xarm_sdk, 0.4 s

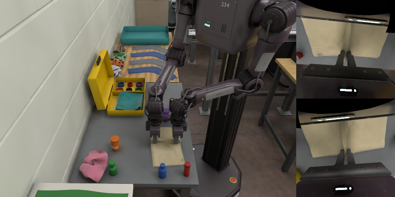R 453 -29 36, 0 0 -100, 65 76 0, 10. L 375 40 36, 0 0 -100, -65 -76 0, 10. Base. Camera 996 616 905, -50 -64 -59, -78 62 -2
right.set_servo_cartesian([453.4, -29.4, 36.0, -180.0, -0.2, 139.6])
right.set_gripper_position(74)
left.set_servo_cartesian([374.5, 39.5, 36.3, 179.9, 0.0, -40.3])
left.set_gripper_position(81)
base.move(0.0, 0.0, 0.0)

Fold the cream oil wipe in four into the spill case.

right.set_servo_cartesian([455.7, -30.6, 75.9, -179.8, -0.2, 139.6])
right.set_gripper_position(39)
left.set_servo_cartesian([377.3, 37.1, 76.4, 179.8, 0.1, -40.3])
left.set_gripper_position(49)
base.move(0.1, 0.1, 0.0)
